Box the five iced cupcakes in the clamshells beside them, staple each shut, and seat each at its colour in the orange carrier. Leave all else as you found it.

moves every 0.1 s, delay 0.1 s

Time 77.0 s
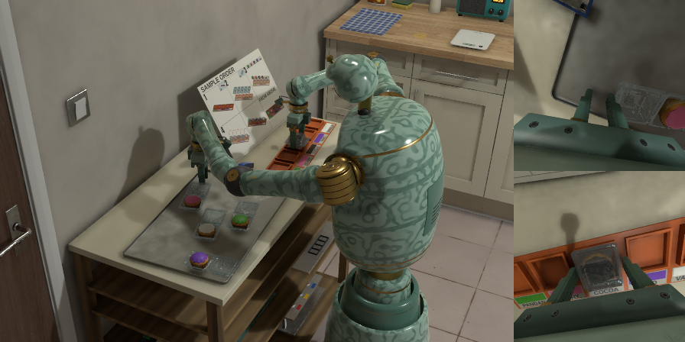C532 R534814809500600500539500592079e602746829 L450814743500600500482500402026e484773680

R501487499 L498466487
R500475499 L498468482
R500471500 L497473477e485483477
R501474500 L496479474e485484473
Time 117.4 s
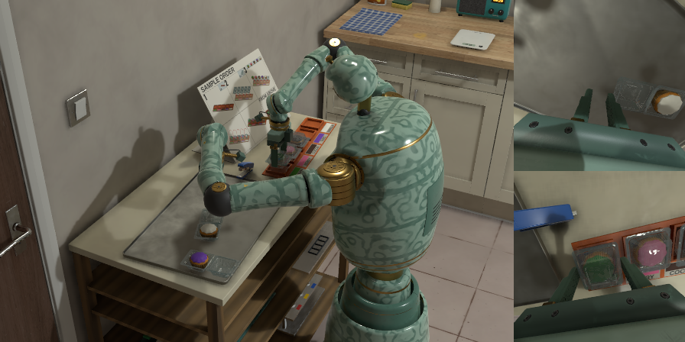C532 R515810767500600500539500592074e564725812 L462808706500600500490500400026e472759635

R500511500500500500505 L501520500501500500500
L501511497
L500504495
L499499494
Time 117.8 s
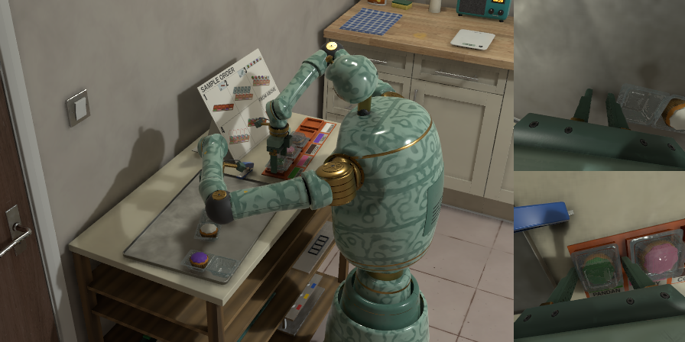C532 R515814767500600500539500592079e562728813 L462816705500600500490500400026e473765634

R501497499 L500496494
R501487500 L500484494
R501475500 L500472492
R501470499 L499466487
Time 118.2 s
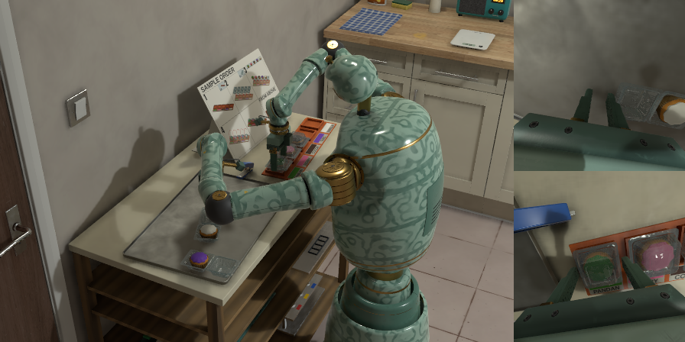C532 R515811767500600500539500592079e563727813 L462811703500600501490501400026e473763632

R501473499 L499468482
R500483500 L498474477
L498479474
L497484470
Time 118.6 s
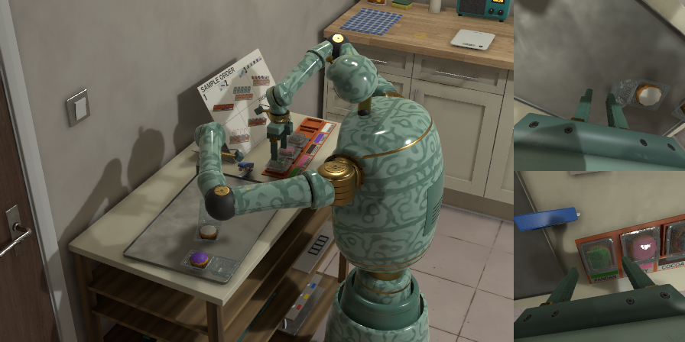C532 R515801767500600500539500592079e566721812 L461799695500600501490501400026e474755625

L497487468
L497494467
L497500467499500500514
L497507471
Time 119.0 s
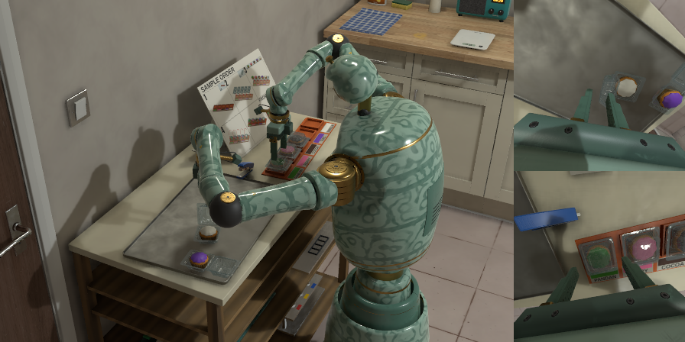C532 R515801767500600500539500592079e566721812 L460795681500600501490501400027e477753613

L498512477500500500518
L499518483
L499523487500500500519
L499526490
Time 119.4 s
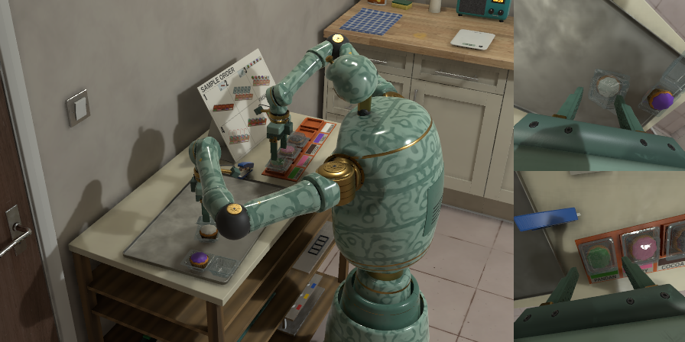C532 R515801767500600500539500592079e566721812 L459801672500600501490501401072e482755605

L499524492
L499514495
L500504498
hold
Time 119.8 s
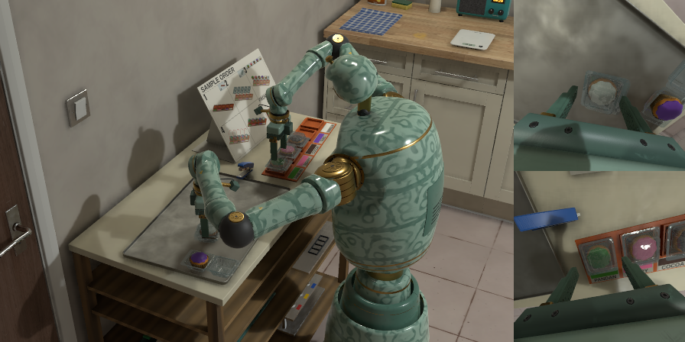C532 R515801767500600500539500592079e566721812 L458809669500600501490501400077e484760602

hold
L500500500500500500481
hold
hold
hold
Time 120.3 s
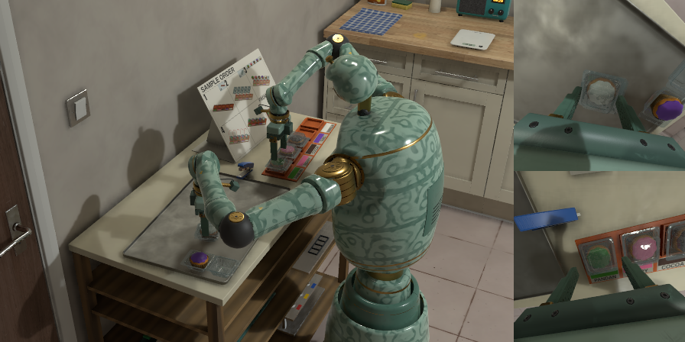C532 R515801767500600500539500592079e566721812 L458809669500600501490501400061e484760601

L501501499501500500500
L501504500505500500500
L501507500507500499500
L501507499507500499500
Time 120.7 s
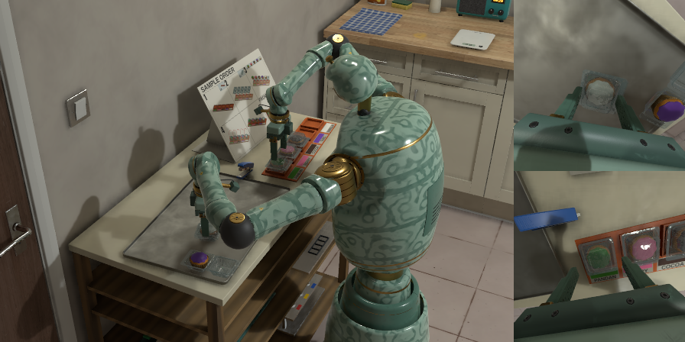C532 R515801767500600500539500592079e566721812 L458810670500600504490504401061e485760600

L500508499505500499500
L500507499503500499507
L500506500500500499505
L500503499495500500500
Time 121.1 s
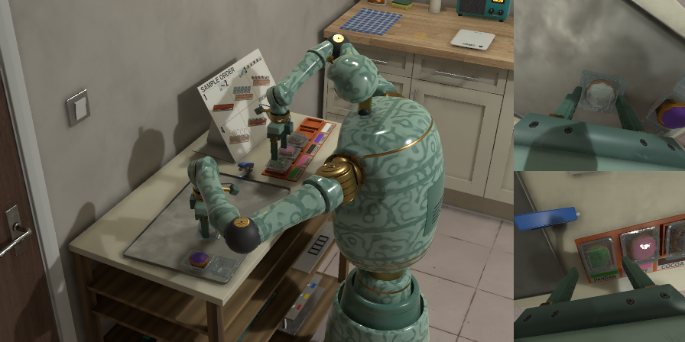C532 R515801767500600500539500592079e566721812 L458811669501599511490511401062e487761597

L500502499492500500500
R500499499 L500500500492500500500
L501500500494500501540
L501499500497500501540
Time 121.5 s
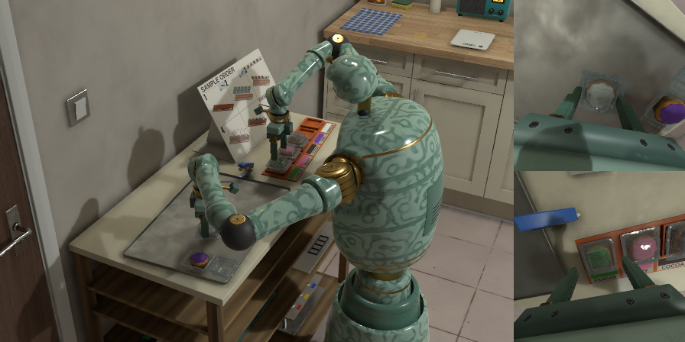C532 R515801767500600500539500592079e566721812 L458811669501600502490502401062e485761601

L501499500499500500540
hold
hold
hold
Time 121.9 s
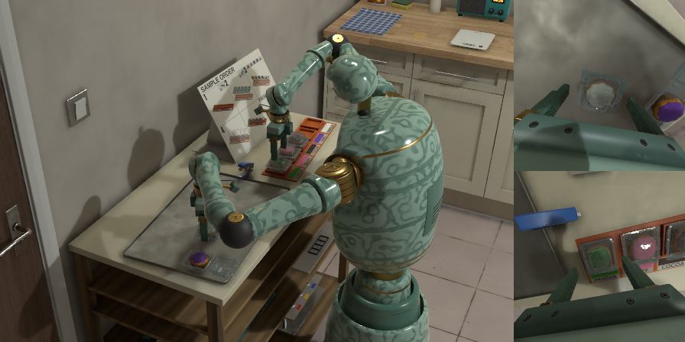C532 R515801767500600500539500592079e566721812 L458811669500600499490499401104e484760602

L501492499
L501478499
L500475500500495500500
L500485500500486500500
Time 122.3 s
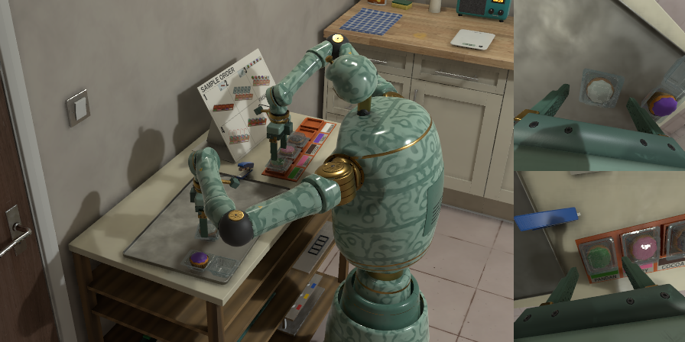C532 R515801767500600500539500592079e566721812 L458805669500600500491500400104e484759602

L501496499500475500500
L501499499500465500500
L500499499500459500484
L500499499500458500500
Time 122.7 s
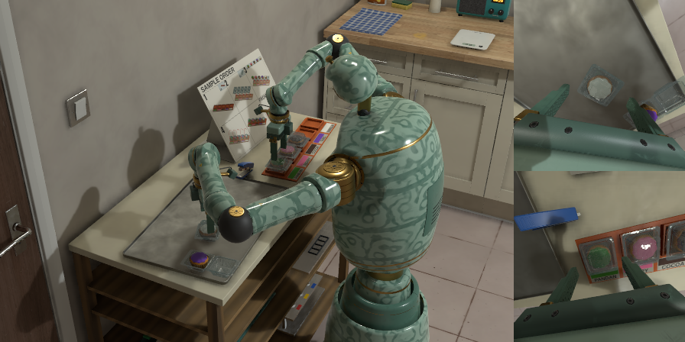C532 R515801767500600500539500592079e566721812 L458803669500600499531500405104e484756602

L501499499501457500500
L501499498501457500500
L501499498500457499500
L500499499500458499500
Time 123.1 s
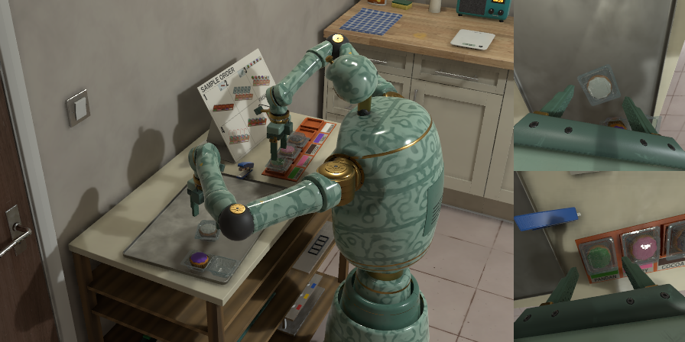C532 R515801767500600500539500592079e566721812 L458803668499600500581500441088e484753601

L500499500500463500500
L501499499500471500500
L501499499500482500500
L501499499500492500500
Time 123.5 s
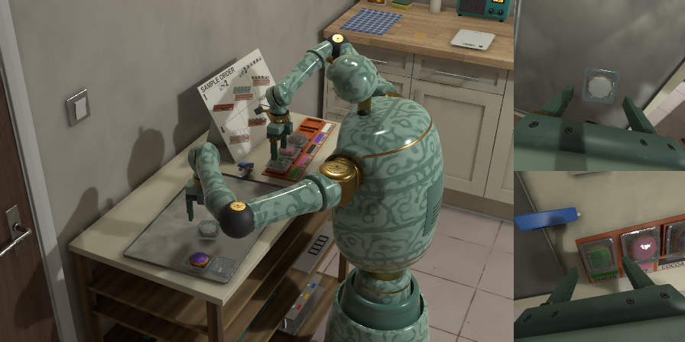C532 R515801767500600500539500592079e566721812 L458803668500600500599500487088e484751601

hold
hold
hold
L500511500
L500522499
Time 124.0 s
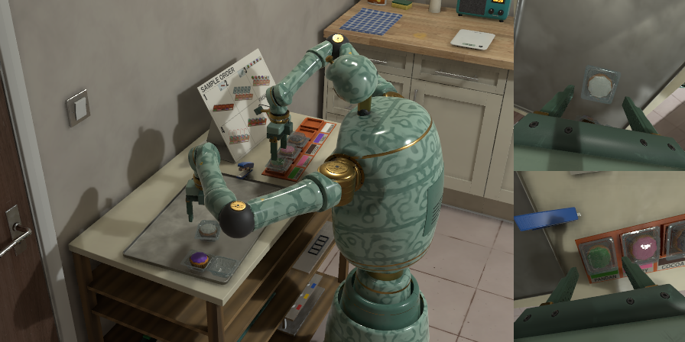C532 R515801767500600500539500592079e566721812 L458802668500600500600500490088e484751601

L500525499501500499500
L500522499
L501516499
L501510500500500501483
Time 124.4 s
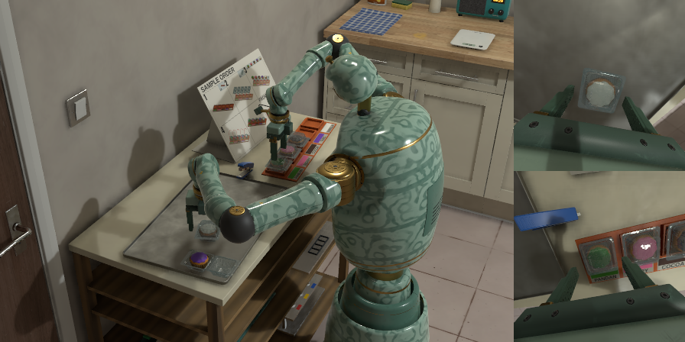C532 R515801767500600500539500592079e566721812 L458812668501600500600499490088e485755600

hold
L501501500500500500500
hold
hold
hold
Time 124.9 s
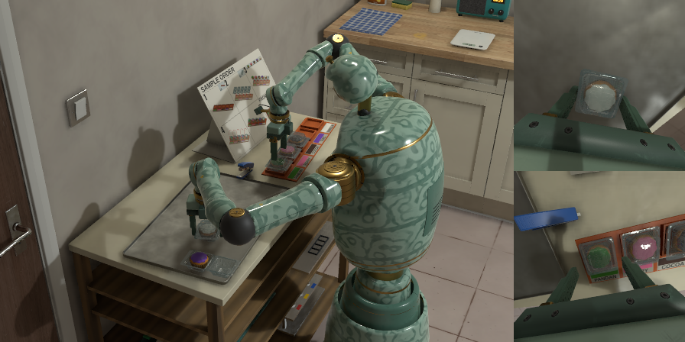C532 R515801767500600500539500592079e566721812 L458815668500600500600500490074e485756600

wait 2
L500498500
L501487500
L501475502500504500500
L504477511500518500500
L506487522500532500500
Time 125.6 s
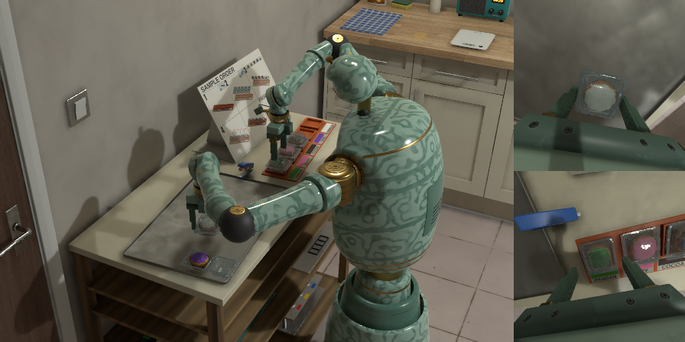C532 R515801767500600500539500592079e566721812 L459808668500600500599500485074e485754600

L507495528500540501500
L507498529500542501500
L508499529500542501500
L508499529500543500500
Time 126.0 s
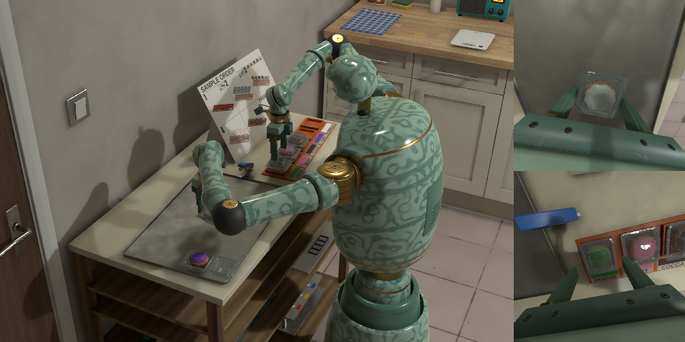C532 R515801767500600500539500592079e566721812 L461806680500600500575500434074e480755609

L508499529500543500500
L508499528500542501500
L508499529501542501500
L508499529501542500500
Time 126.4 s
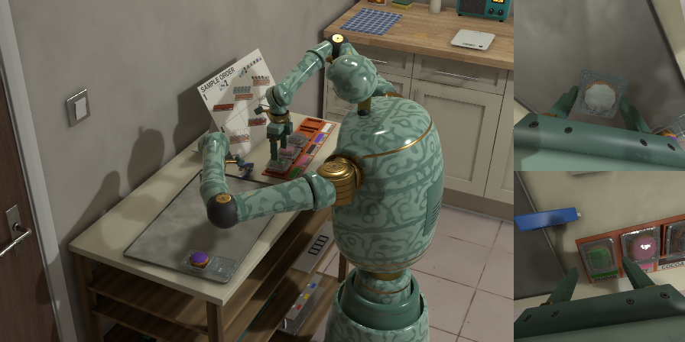C532 R515801767500600500539500592079e566721812 L464806693500600500522500402074e475758620

L508499529500542500500
L508499528500542501500
L508499529501543501500
L507499529501542500500
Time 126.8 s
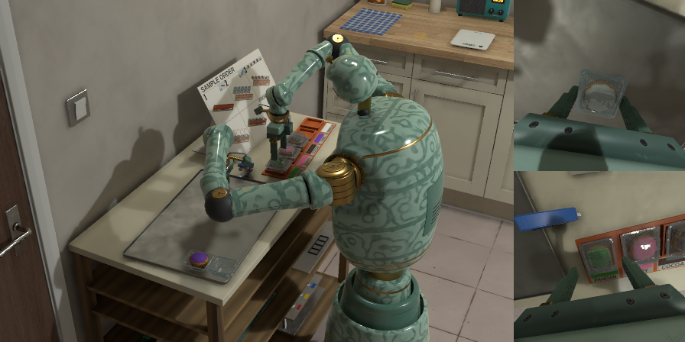C532 R515801767500600500539500592079e566721812 L467806705500600500460500408074e473762632

L507499528501542500500
L508499529501542501500
L508499529501542501500
L507499529500542501500
